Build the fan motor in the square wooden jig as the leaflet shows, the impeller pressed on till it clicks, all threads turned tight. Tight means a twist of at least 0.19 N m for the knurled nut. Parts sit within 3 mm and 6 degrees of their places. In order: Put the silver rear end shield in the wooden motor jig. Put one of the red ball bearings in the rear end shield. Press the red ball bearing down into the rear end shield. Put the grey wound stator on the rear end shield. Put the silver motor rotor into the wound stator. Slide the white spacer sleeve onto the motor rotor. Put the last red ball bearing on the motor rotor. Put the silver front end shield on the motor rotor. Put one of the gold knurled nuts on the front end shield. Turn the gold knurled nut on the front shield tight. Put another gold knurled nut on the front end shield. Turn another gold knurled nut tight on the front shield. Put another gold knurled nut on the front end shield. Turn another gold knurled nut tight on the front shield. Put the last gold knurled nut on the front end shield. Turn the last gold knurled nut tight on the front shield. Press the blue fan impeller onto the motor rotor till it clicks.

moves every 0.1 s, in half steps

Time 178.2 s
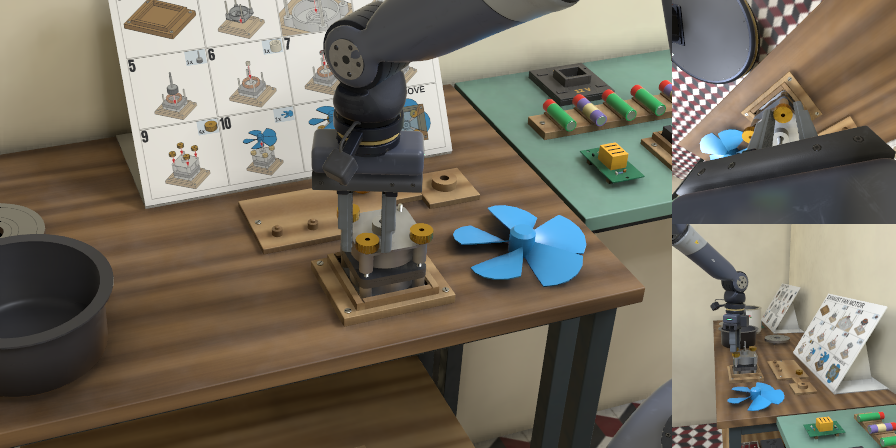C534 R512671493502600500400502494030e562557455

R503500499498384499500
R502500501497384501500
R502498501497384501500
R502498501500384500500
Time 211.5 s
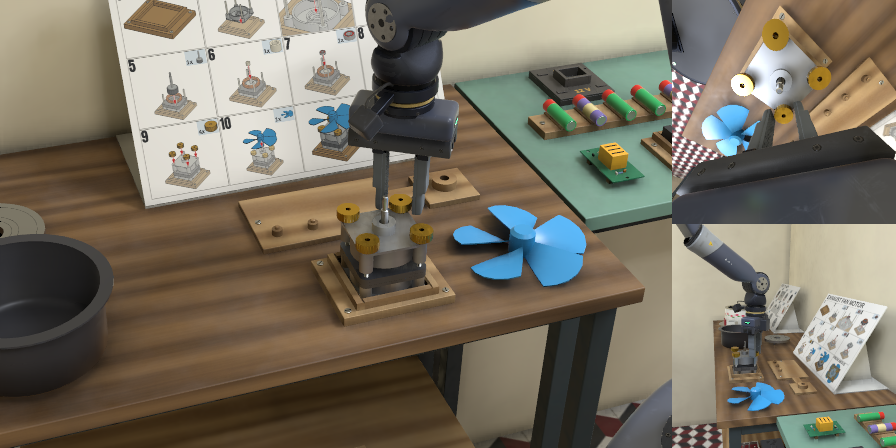C534 R522671513501600499401501513030e565560464

R502498501500384500500
R502500501498382499500
R501500498498384499500
R501498498500382500500
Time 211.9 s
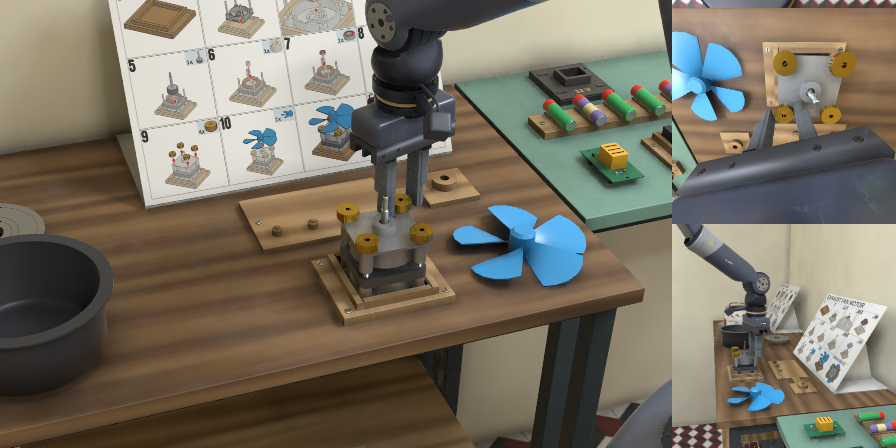C534 R522671513501600499427500432030e565560464

R501498498500384500500
R502500501498382499500
R502500501497384501500
R502498501499382502500
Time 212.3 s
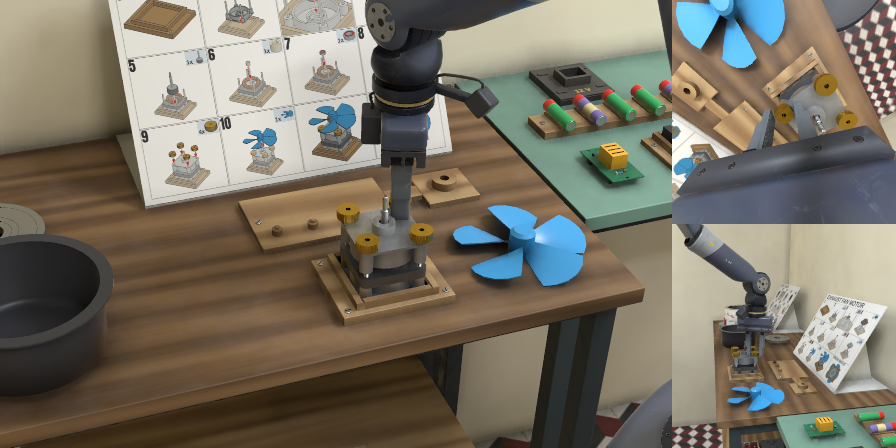C534 R522671513501600499508499400030e565560464

R503498499500382500500
R501498498500384500500
R501500498500382500500
R502500501500384500500
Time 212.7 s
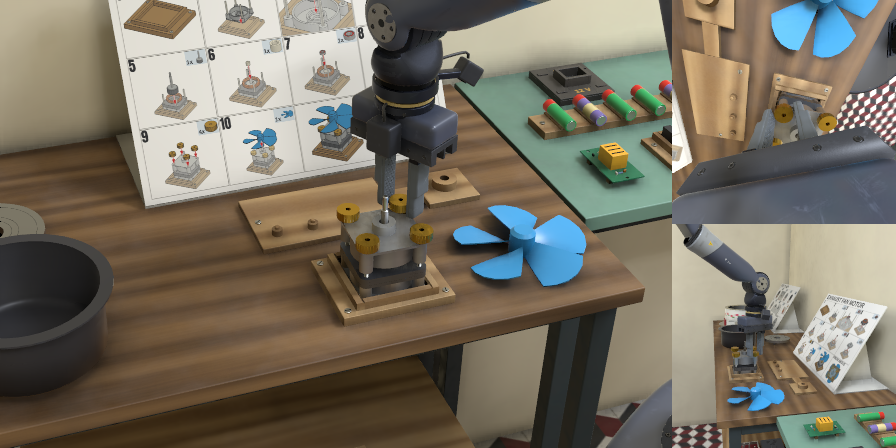C534 R522671513502600500583498444030e565560464

R502498501497384501500
R501498498497382501500
R501498498500384500500
R500498500500392500500
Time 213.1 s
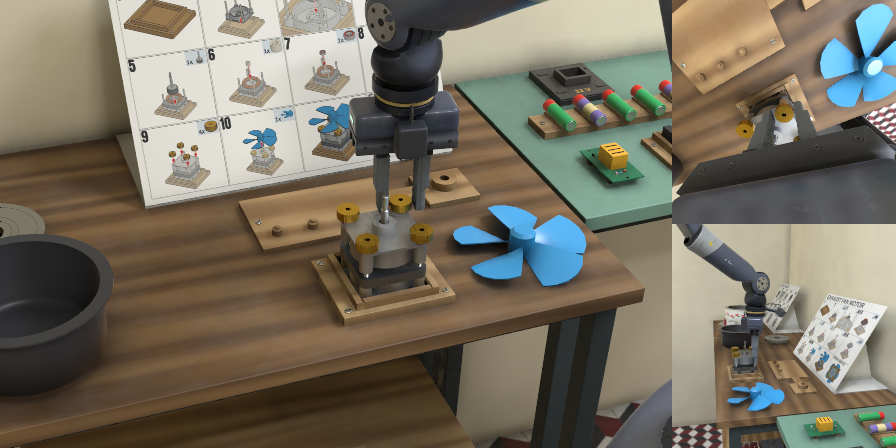C534 R522671513502600499596499527030e565560464

R502500501500432500500
R503500499500476500500
hold
hold
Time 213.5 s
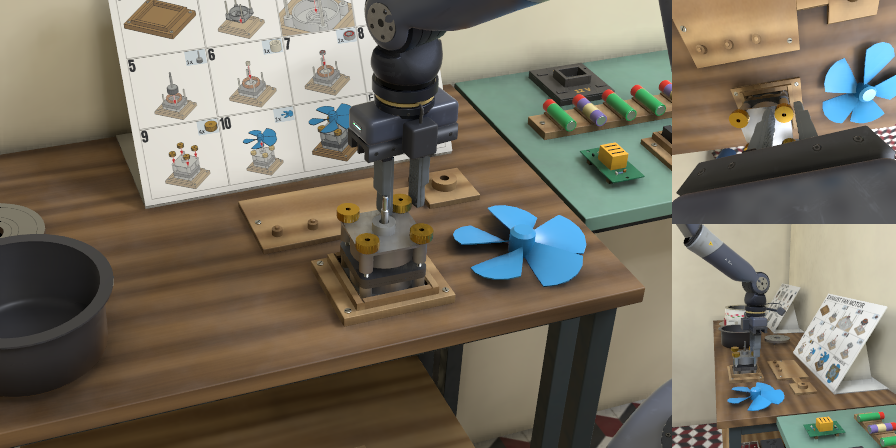C534 R522671513502600499589499546030e565560464

R500500500500546500470
R500500500502592501500
R502498501502606501500
R501498498500608500500
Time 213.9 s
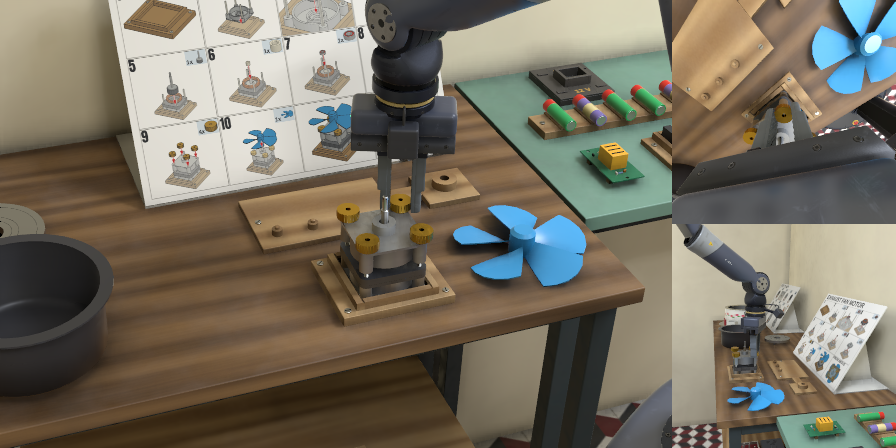C534 R522671513502600499599498484022e565560464

R501498498500608500500
R501498498502608501500
R501498498502606501500
R501498498500606500500
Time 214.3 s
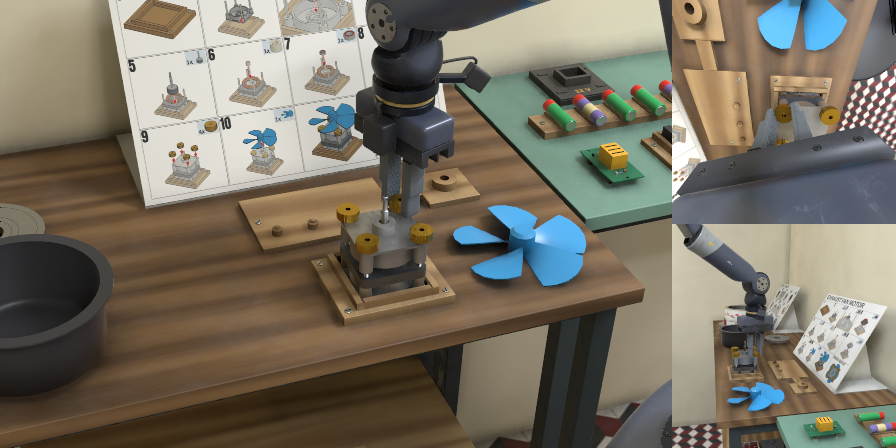C534 R522671513501600499556499417022e565560464

R503498499500606500500
R503498499500610500500
R501498498501610498500
R501498498501608498500
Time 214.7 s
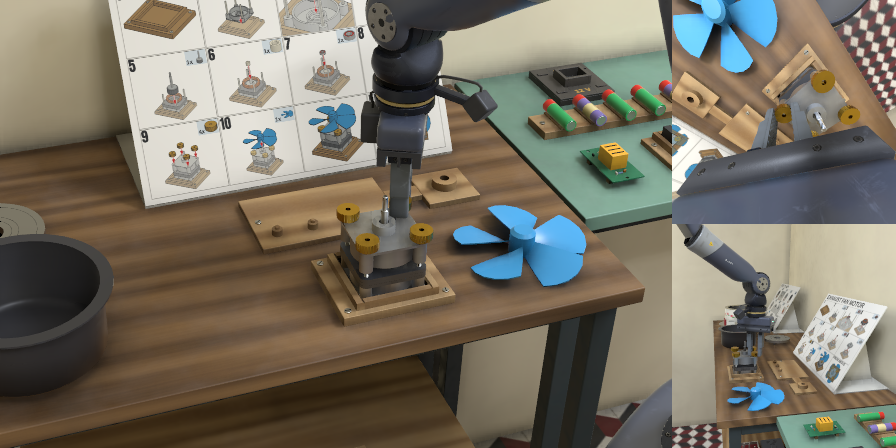C534 R522671513502600499477499403022e565560464

R501498498503608499500
R501498498502608501500
R501498498502608501500
R501498498501610498500
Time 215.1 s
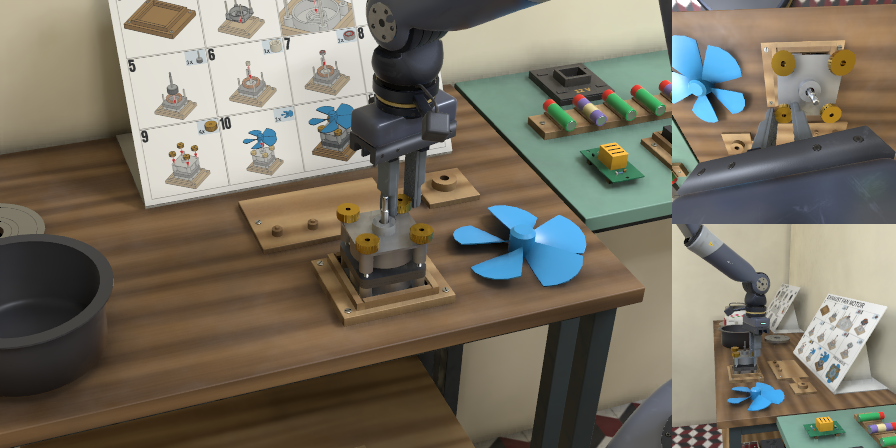C534 R522671513501600499413501451022e566560464

R501498498501608498500
R501498498503604499500
R501498498502594501500
R501498498500580500500
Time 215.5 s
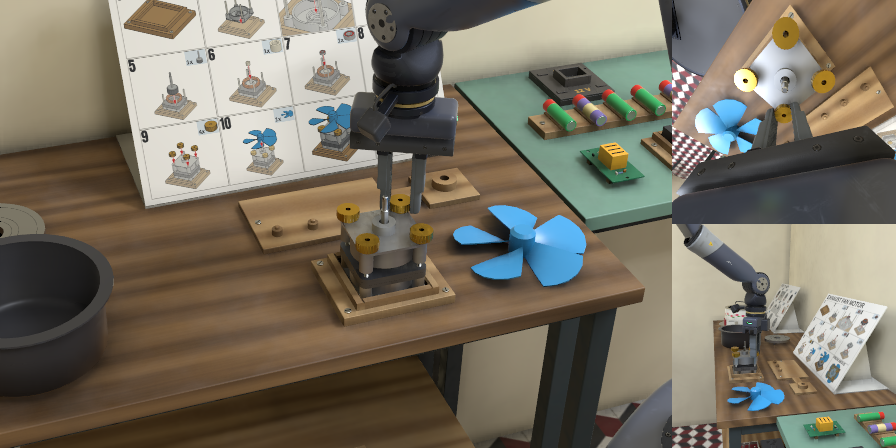C534 R522671513501600499402501521022e565560464

R501498498500556500500
R501498498500474500500
R501498498500454500500
R503498499
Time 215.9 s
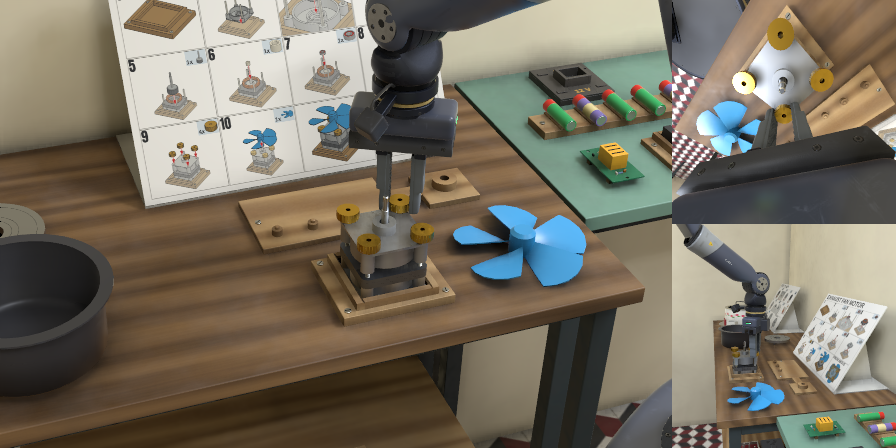C534 R522671513501600499401501517022e565560464

hold
hold
R503498499500522500500
R503498499500544500500
R502498501500534500500
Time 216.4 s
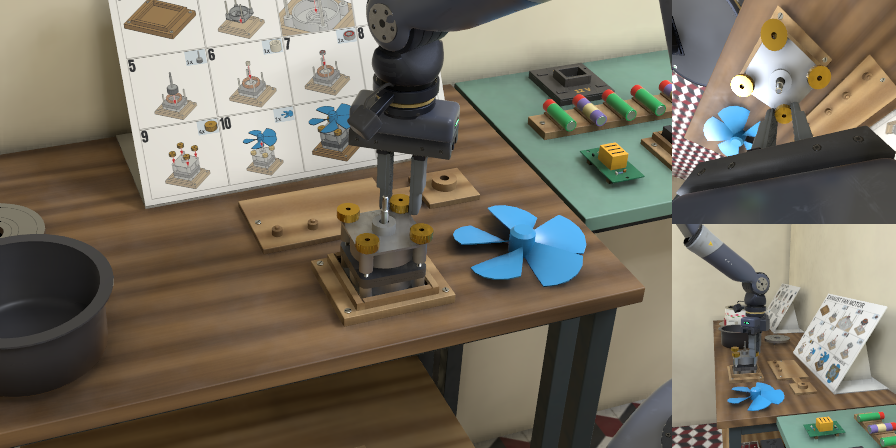C534 R522671513501600499405501531022e566560464

hold
R502498501500506500500
hold
hold
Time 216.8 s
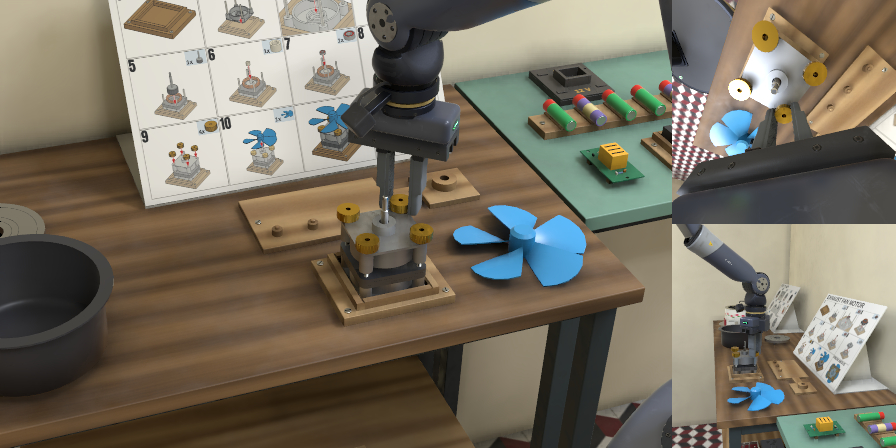C534 R522671513501600499407501536022e566560464

R500498500500504500510
R500498500500502500509
hold
R503500499
hold
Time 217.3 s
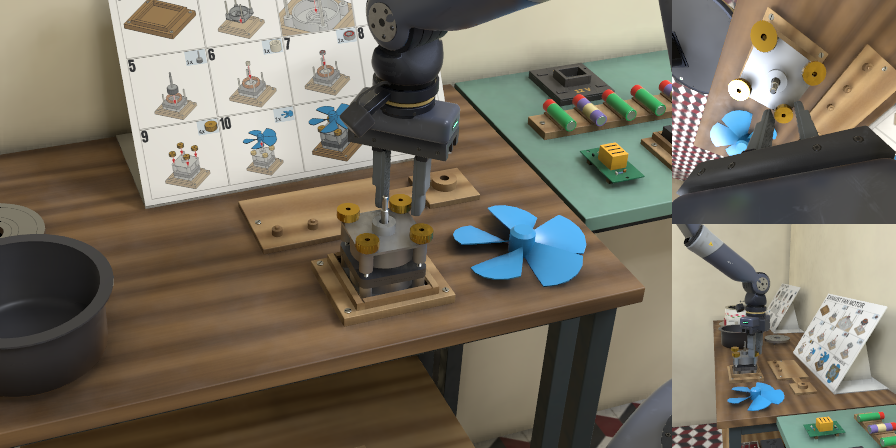C534 R522671513501600499407501537031e566560464

hold
hold
R511470500500502500500
R526446505500504500500
R562456514502512501500
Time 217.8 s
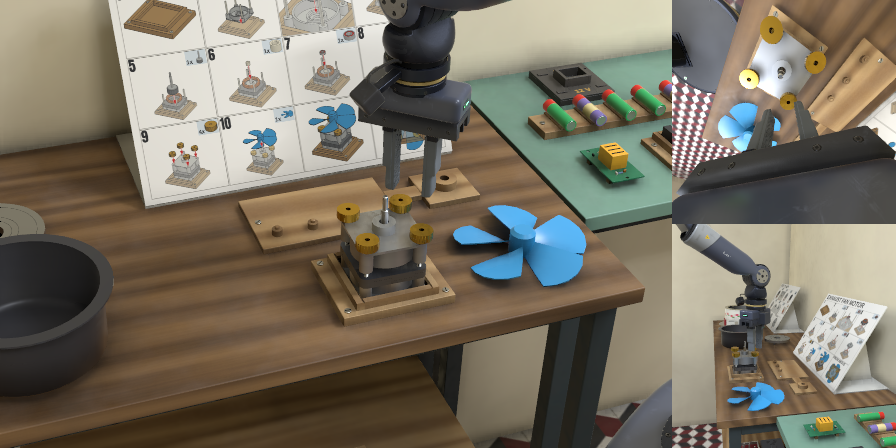C534 R526664514501600499408501539031e569557462

R591488521502518501510
R604518522500520500500
R602540521500520500500
R594552520502520501500
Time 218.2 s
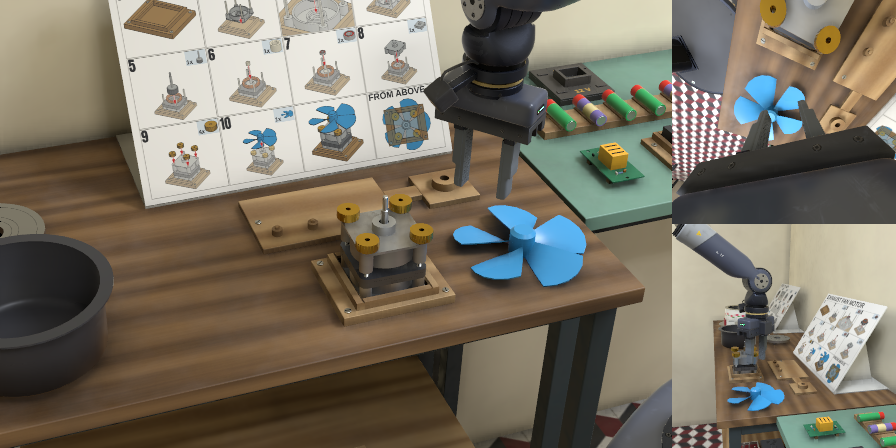C534 R548669519500600499415500553041e578555462

R583558519502518501500
R558554512501512498500
R534544506501508498500
R516524503
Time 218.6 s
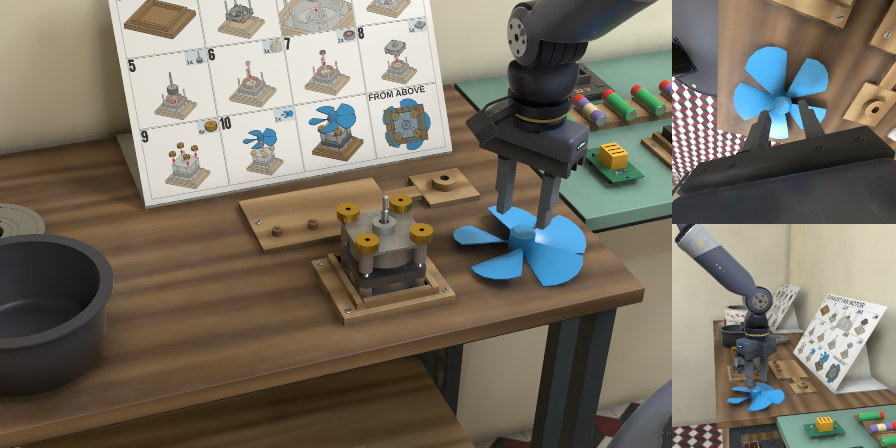C534 R559680521500600500420500560041e580558469

hold
R500500500
hold
hold
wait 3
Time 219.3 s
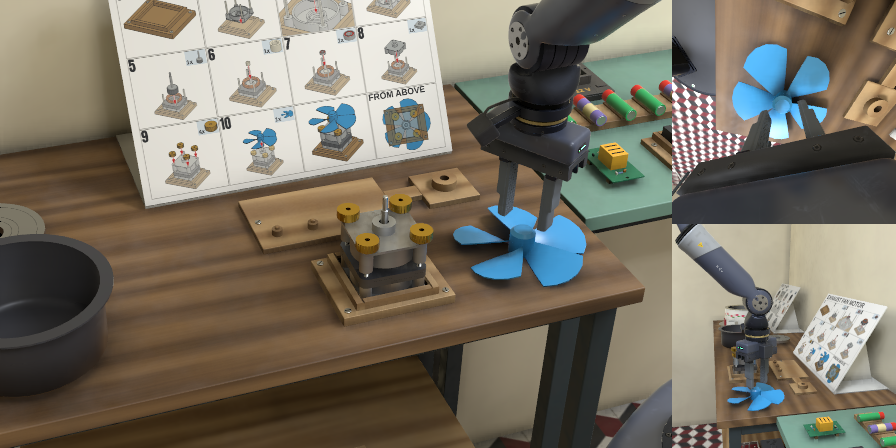C534 R559680522500600500420500560041e580558470

R500514496500502500500
R501528494
R500528496
R501520498
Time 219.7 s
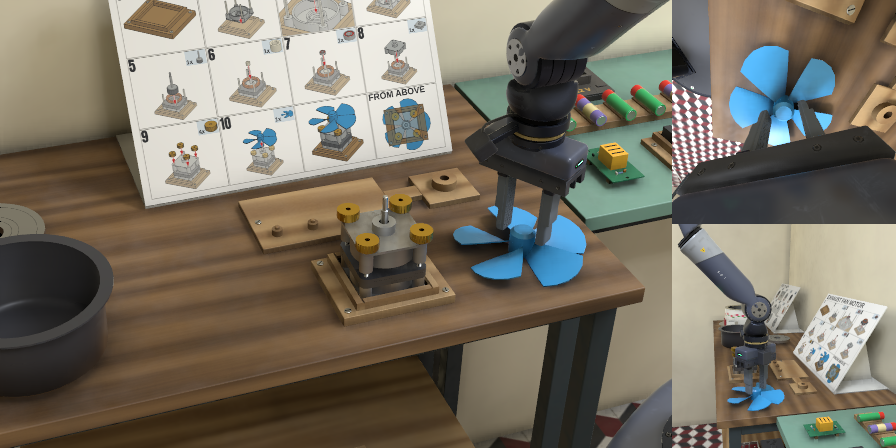C534 R559686521500600500421500561041e579560472

R501512498
hold
hold
R501498498500500500460
hold
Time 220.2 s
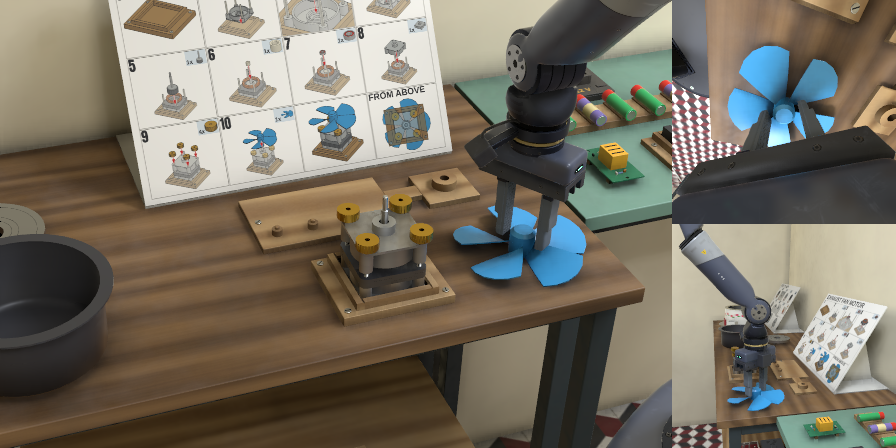C534 R559687521500600500421500561039e579560473

hold
hold
hold
hold
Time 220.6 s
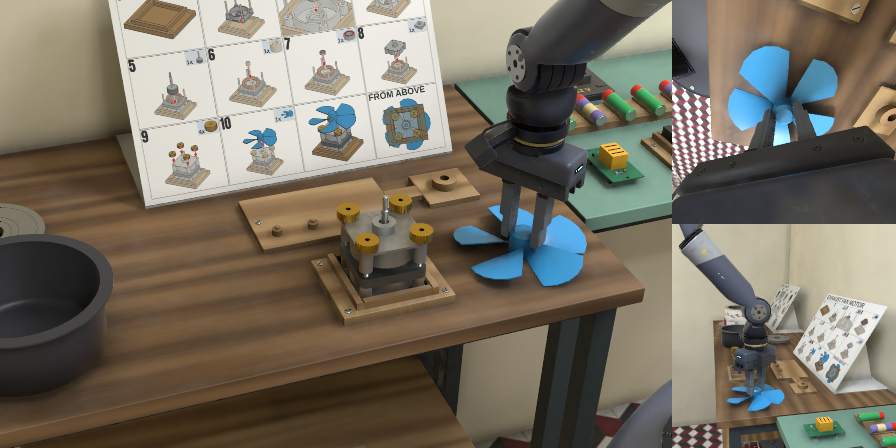C534 R559687521500600500421500561028e579560473

R500472500500504500500
R496440498500506500500
R486416492500508500500
R475410487500508500500
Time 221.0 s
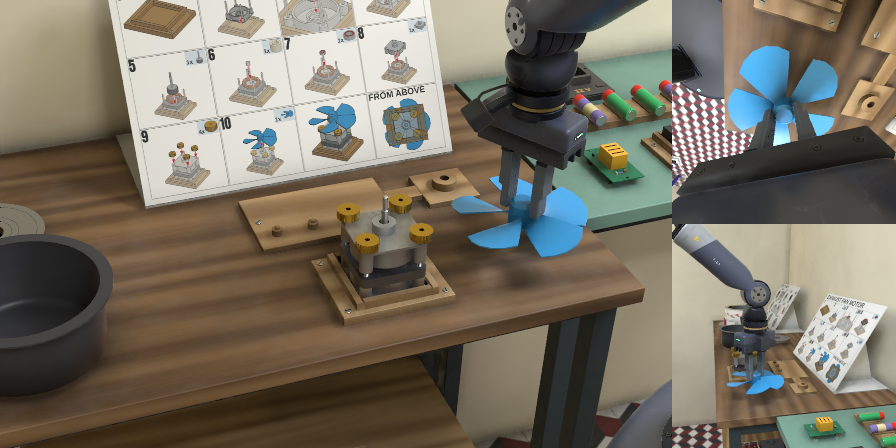C534 R557673520500600500424500565028e581556466

R460408482499506502500
R444416478499504502500
R428428470
R419444466498498499500
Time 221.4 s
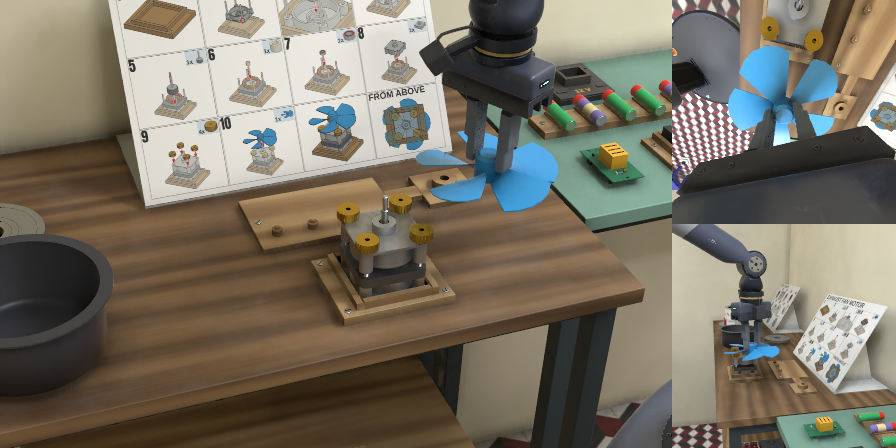C534 R544656514500600500425500566028e582551455

R413458464498496499500
R410472462497496501500
R411488463499494502500
R421502467499492502500
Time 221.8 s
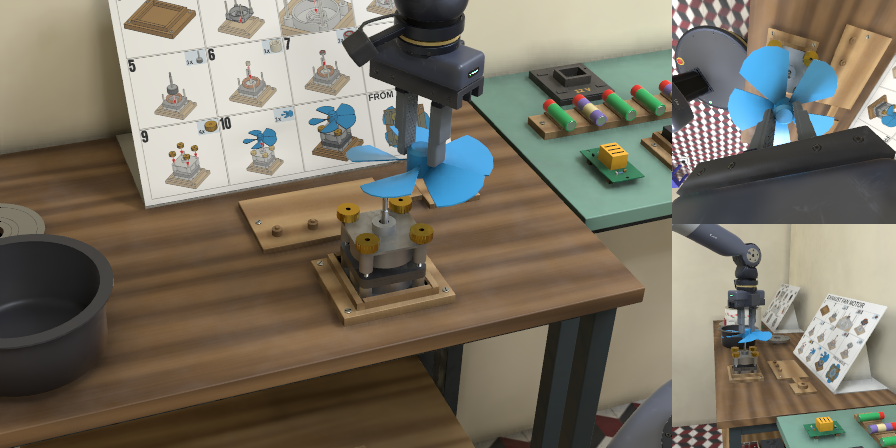C534 R524651506501600500422501563028e576552452

R442516477
R467524485500498500500
R485516494
R496506498
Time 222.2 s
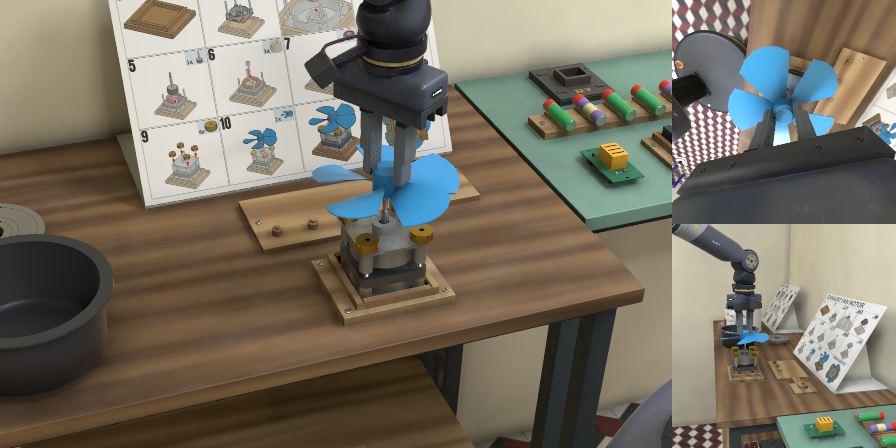C534 R517655503501600500422501562028e570554453

R502500501
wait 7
R502498501
hold
R502500501
hold
hold
